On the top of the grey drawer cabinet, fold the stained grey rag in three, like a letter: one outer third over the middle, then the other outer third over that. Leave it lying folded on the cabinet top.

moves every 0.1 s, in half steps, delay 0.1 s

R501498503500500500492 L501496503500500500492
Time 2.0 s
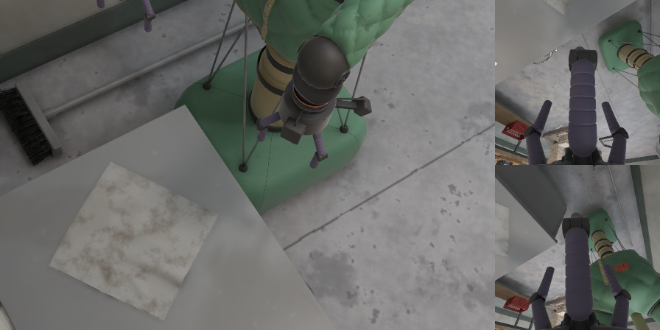C564 R485804473500600500446500584102e509700546 L558795404500600500446500584102e610691460

R499504484499494502500 L492506498499494502500
R495516457498486504479 L479522489498484504479
R490532423495476506500 L461544480495472506500
R486544399494470508467 L449558472494464508478
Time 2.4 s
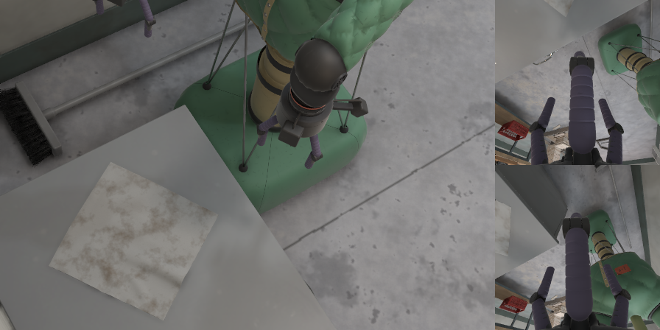C564 R484806469499600500442500581098e509701543 L556798403499600500441500581083e609692459

R485550387493464510500 L444566469493458510500
R487552388492462512482 L446566470492456512482
R488550391490460511500 L447564471492454512500
R489550398489462512482 L450562475491454513482
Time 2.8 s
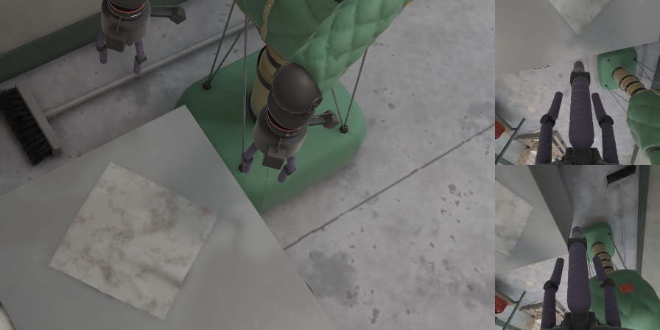C564 R482815450494600496426499568056e508711529 L546809397494600495424499564056e602697451

R486548403490462511500 L452560476491454513500
R488548409490462511482 L455560477492454512482
R490546414490460511500 L457558478490454511500
R491546421489460512494 L461556480490454511494
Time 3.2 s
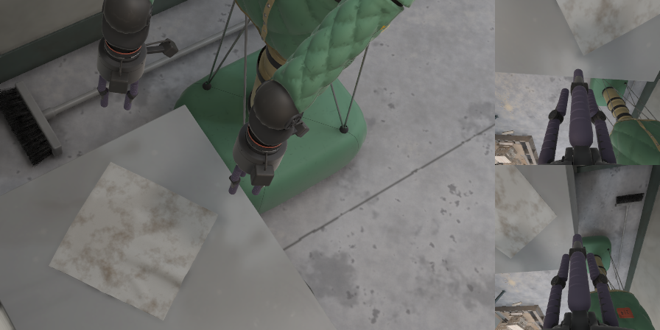C564 R479823433490599489413497550031e508723517 L538820392490599489409495541031e596703445

R491544428491460513500 L464554482492454512500
R491542433491460513500 L468550484492454512500
R492540440492460512500 L469550486492454512500
R494540445490462511500 L472548488492454512500
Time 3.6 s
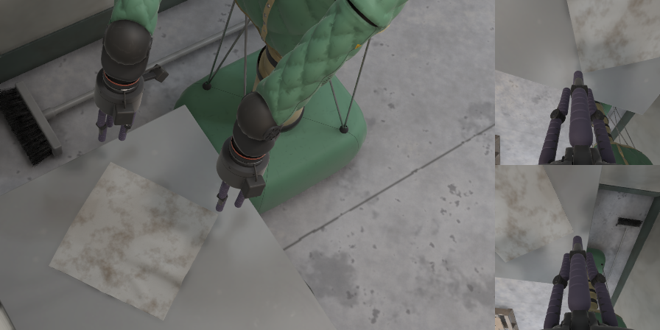C564 R478832420487597482404492528030e509733508 L532830389488597481402491516029e590709440

R494538454491464509500 L476544490492458512500
R496532464491468509500 L479536492493462510500
R497524474494474508500 L487526495494470508500
R497514483495482506500 L492516498495478506500
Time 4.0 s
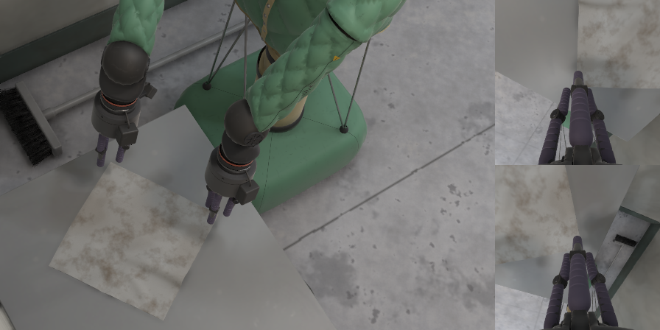C564 R477839412486596475401488508030e509742504 L528838386488596474401485492029e585716438

R499508493496488503500 L496508500496486503500
hold
hold
hold
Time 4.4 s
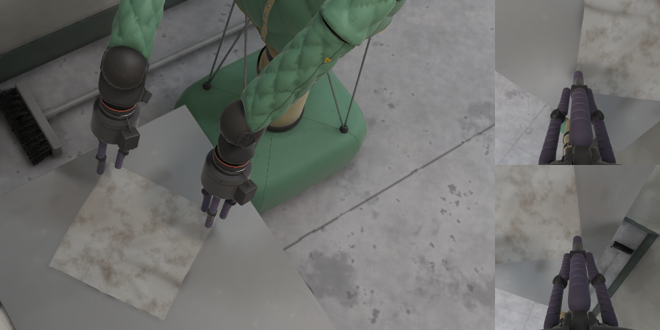C564 R476840410486595472401486501030e508744503 L527840386488595472403483484029e583718438

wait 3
R502494505 L502496505
L502494505
R502492505
R502494505 L502494505
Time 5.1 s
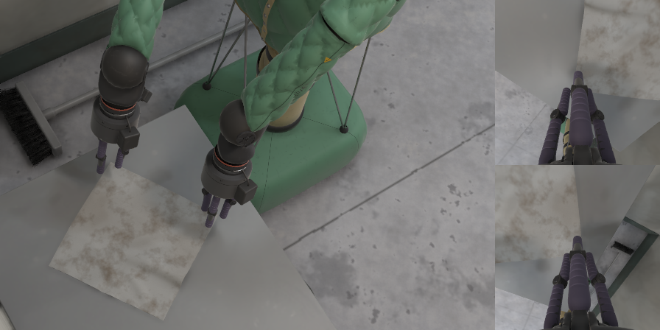C564 R476840410486595472401486501030e508744503 L527840386488595472403483484029e583718438

hold
hold
hold
R499518502 L500516504
R499536502 L498536504
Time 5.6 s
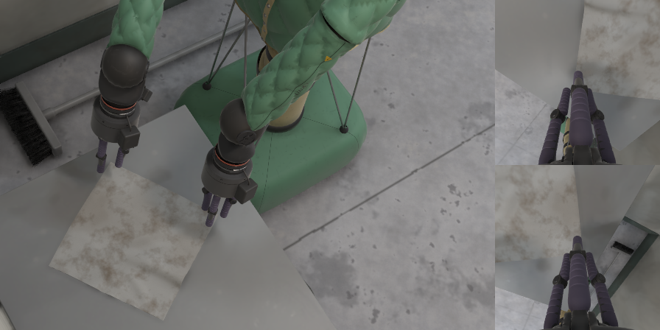C564 R476840410486595472401486502030e508744503 L527840386488595471403483484029e583718438

R498550504 L498548504
R497546501 L499544502
R498536504 L500534504
R500526504 L500526504
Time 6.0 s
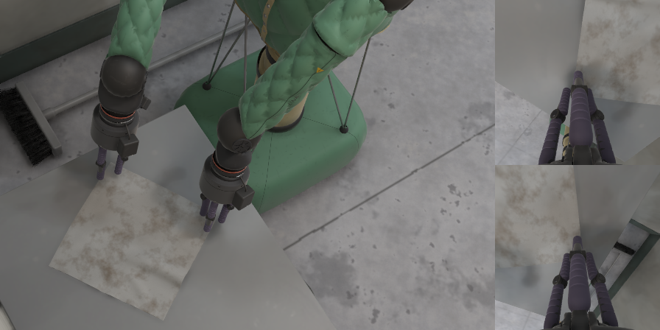C564 R476848410487595472401486501030e508749502 L527848386489595472403484484029e581723437

R503516504 L501516503
R501508503 L501508503
hold
R501504503
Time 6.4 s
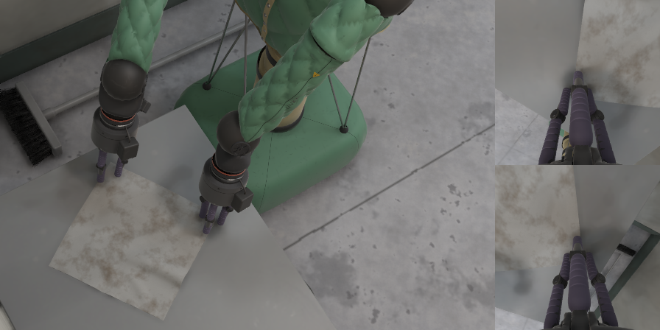C564 R476851410486595472401486502029e507751501 L527851387488595471403483484029e581725436

hold
hold
R505506503502500501492 L498504504500500500492
R508506502502500501483 L496504507500500500484
R511508501 L494506508
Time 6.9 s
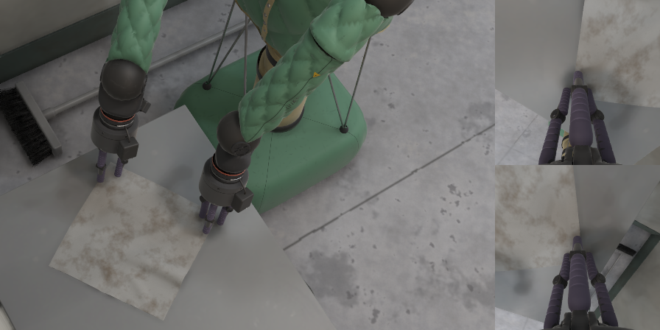C564 R476851410487595472401486502029e507751501 L526851387488595472403483484029e580725436

R513508500499500502478 L492508512500500500478
R517510502 L492508512
R519510503500500500500 L492506512
R510508503500500500495
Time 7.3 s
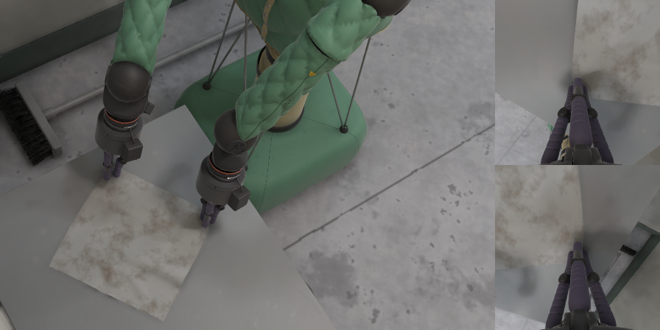C564 R478852410486595472401486502005e509751501 L525852388488595471403483484005e579726436

L498504508498500499495
hold
hold
R504506506502500501490 L502504505501500498500
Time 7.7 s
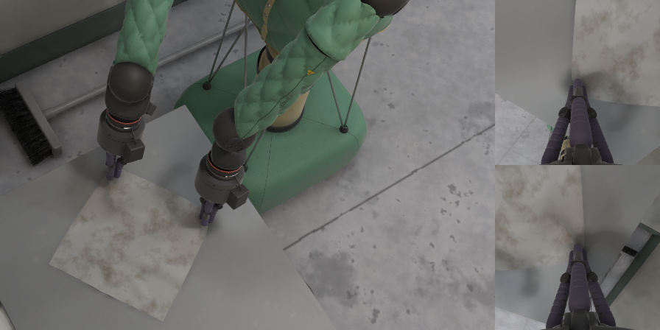C564 R478852410486595472401486502004e509751501 L525852388488595471403482484004e579726436

hold
R502504505 L501502507
R504492506 L501490507
R504478509 L502476510
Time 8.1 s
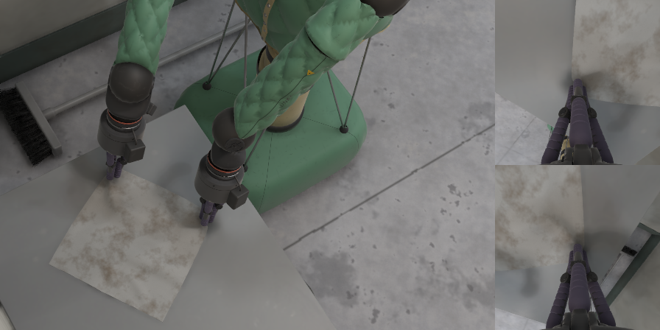C564 R479852410486595472401486502004e509751501 L525852388488595471403483484004e579726436

R504466509 L503464508
R504460509 L503460508
R503470508 L503472508
hold
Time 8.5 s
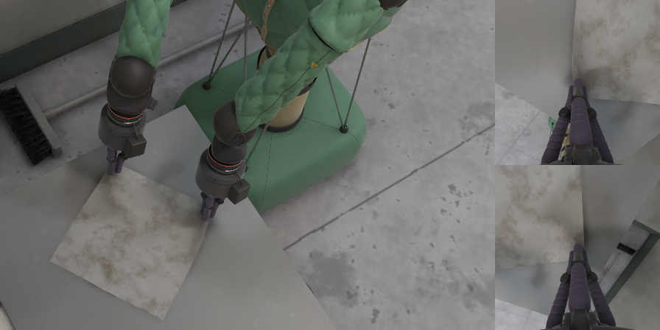C564 R479847411486595472401486502004e509747502 L525847389488595471403483484004e580723438

hold
hold
R501496503
hold
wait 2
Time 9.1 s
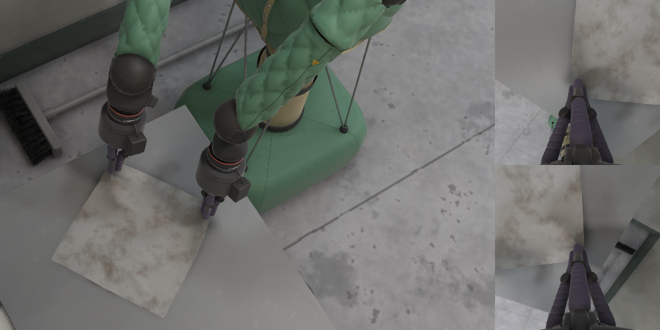C564 R479846411486595472401486502004e509746502 L525846389488595471403483484004e581722438

hold
R502496505 L502496505
R509496518499502497500 L509496518502498501500
R516496535499504497500 L516496535504496502500
R523496552498506495500 L523496552505492503500
R526498563499508493500 L526496563505490503500
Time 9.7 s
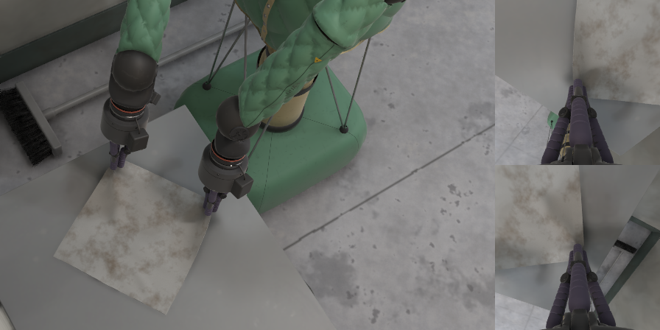C564 R481846414486595472401487503004e509744503 L526846393488595472403483482004e582721439

R530498569500512491500 L529498566508488502500
R529498571501514489500 L530498569508488502500
R529496571500516487500 L531498567513484502500e514480512
R528496568501518485500 L531496567514480503500e513480509
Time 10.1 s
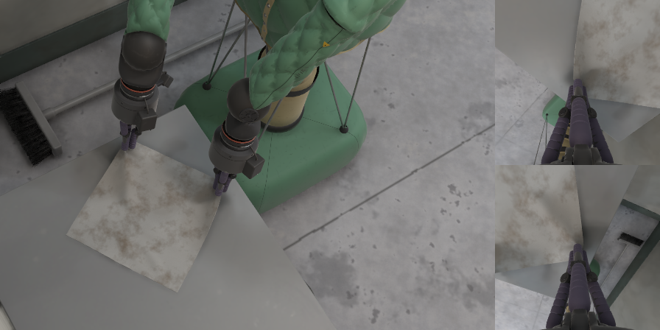C564 R486846426490596473401493511004e507734511 L532846405489596476405482474004e586717444

R525494557501524480500 L526494556518474505500
R518492540500528478500 L518492540520472505500
R508490520498528477500 L509490518520470505500
R499488502497528479500 L502488501520472505500
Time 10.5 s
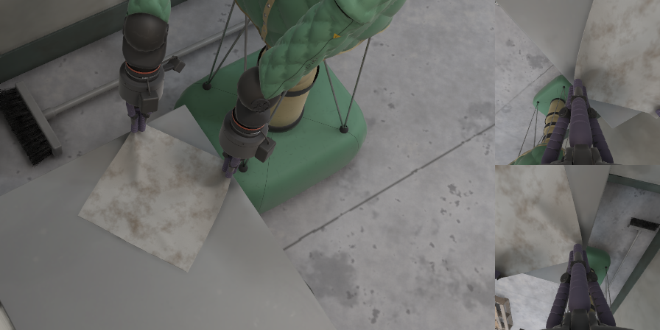C564 R489846434496596473403503524004e506730515 L535846412489598484410483460004e588715445

R494486490498528477500 L496484489521470506500
R491482487499530475500 L495482484523470507500
R488480483500530473500 L492482480523468507500
R489480481498532472500 L490482479525466508500
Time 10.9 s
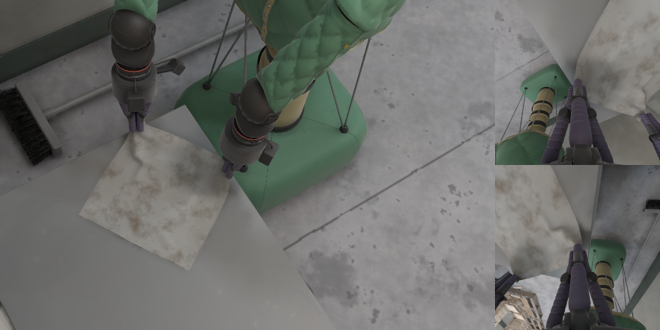C564 R488844432505596473410516540004e504731516 L535844410488599494419487442003e588713442

R488484480498532472500 L489484477525464508500
R488488478498534472500 L492486476528464507500
R487490478499534470500 L490490475528466507500
R487494478501534471500 L490494475528466507500
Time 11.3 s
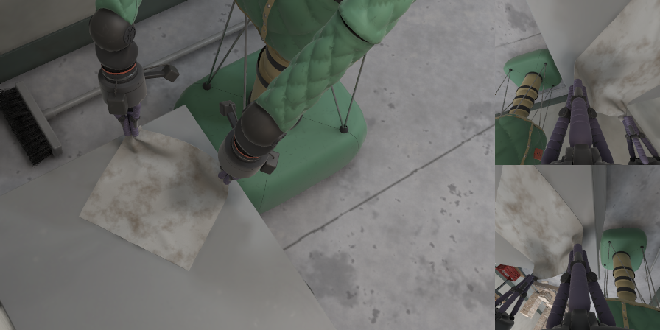C564 R486842428516594470425532558004e500735515 L533841405483598508436495424003e589715436

R487498478500534473500 L488498476526464506500
R488504478500534473500 L489502477527464505500
R488508478502536474500 L489506477525464504500
R486510479502536474500 L492510476526464502500
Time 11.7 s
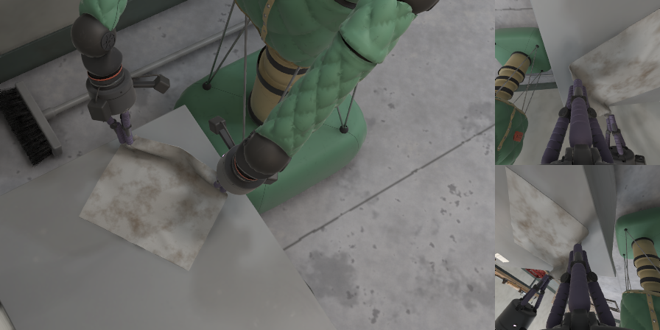C564 R484842424524591467441541570004e498739514 L531842401478596518451505413003e588719433

R488514478503536477500 L492514476526464502500
R488514478504536479500 L492516476525462499500
R488516478504536479500 L492516476523462498500
R488516478505536482500 L489516477522462496500
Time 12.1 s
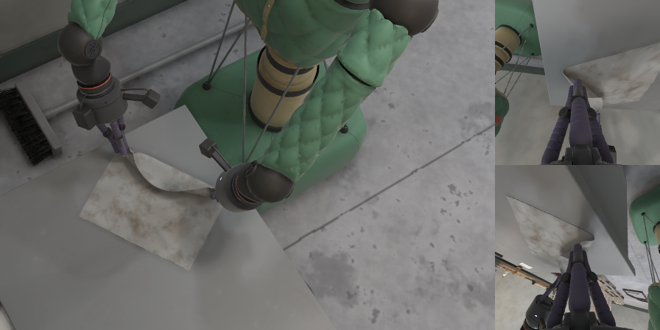C564 R481845419529588463467546582004e496748511 L529845396472592528473521406003e587727426

R488518478505538482500 L490516475521462495500
R488518478505538485500 L489518477521462495500
R489514481504534488500 L490516479516466495500
R492512485502526492500 L493512483513472496500
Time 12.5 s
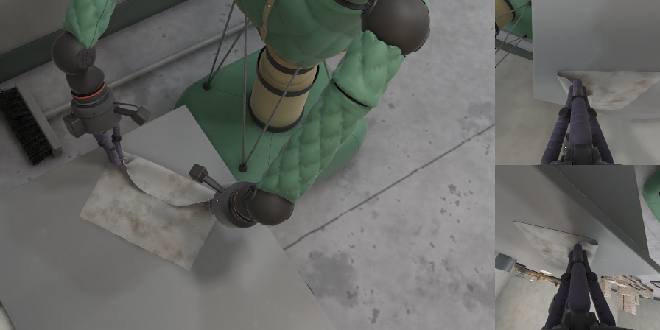C564 R479849415530587460487545588004e495753510 L528848392469589532493532405003e586732423

R496504491500516496500 L496506491508482497500
R501502498501508498500 L499500497504490497500
hold
R501496503
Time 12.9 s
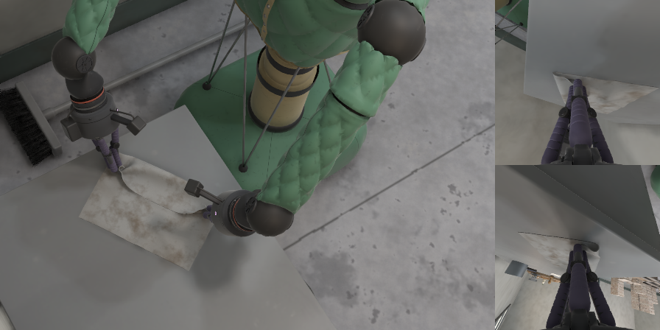C564 R479850413528586458497545589004e495755509 L527850390467588533503536407003e586736421

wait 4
R501496503500500500512 L501496503500500500513
hold
hold
hold
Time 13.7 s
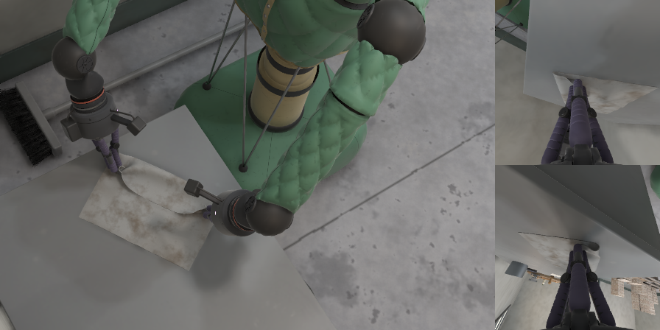C564 R478850413528586458497544590004e495755509 L527850390467588533503536407003e585736421

R502496505
hold
hold
R499496497 L497496496
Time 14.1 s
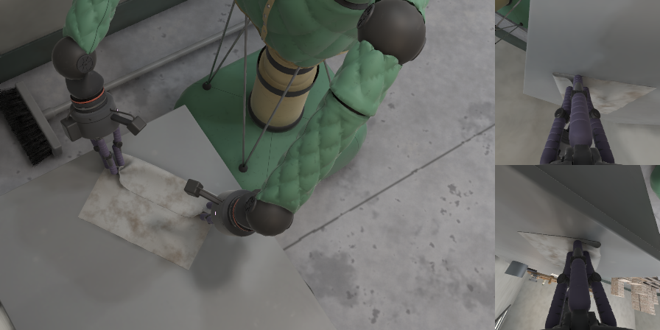C564 R479850413528586458497545590016e495755509 L527850390467588533504536407016e585736421

R495496488 L495494488
R489492477 L488490478
R486488470500500500503 L486488470500502500500
R485482472498490508503 L488484471493512501500
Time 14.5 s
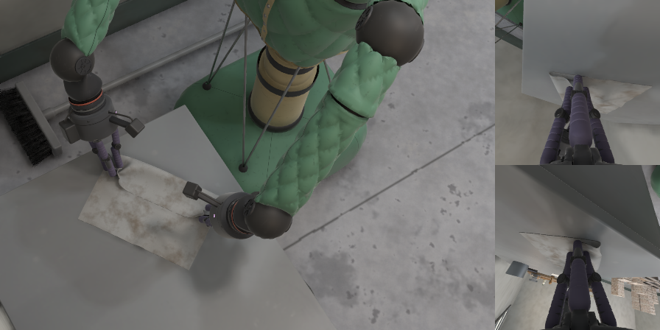C564 R478850412528586458497544590016e496758508 L526849388467588533504536407016e585737421

R487480482496478516500 L495480479487526500503
R489478490495468524500 L500480487480536499500
R491480495494466529500 L501480489478542500505
R489480495494464529500 L501480489476542499500
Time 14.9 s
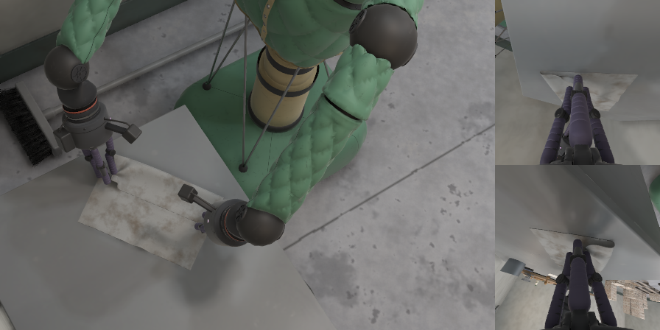C564 R475847407526588460485545588019e498762505 L524847383471590532492531405016e583737421

R490482493496464529504 L499482488476542499500
R490482493496464529500 L499482488476542499500
R493484492496464529500 L499484488476544499503
R493484492494464529500 L497484487476544499500
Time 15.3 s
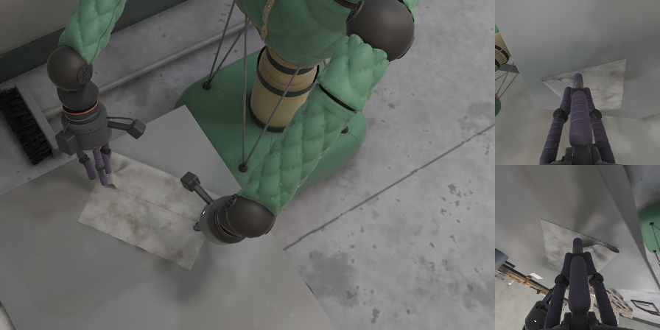C564 R473845405519591462459542581023e500761503 L524845381479594525469518407021e581735422

R493484492494464530500 L497486487476542499500
R494486490494464530500 L496486489476542499500
R494486490495464531504 L496486489476542499503
R492488489496464529500 L495488488476542499500
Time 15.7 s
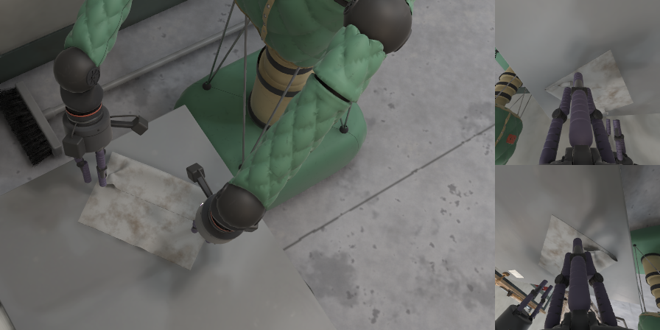C564 R472843403511592462436535568023e502760502 L524843378484597516446505416024e579732424

R493488487496464529506 L496488487478542500500
R494488486494466529500 L493490487478542500500
R496488487494464529505 L493490487476544499500
R496490487494464529500 L493492487477542497500
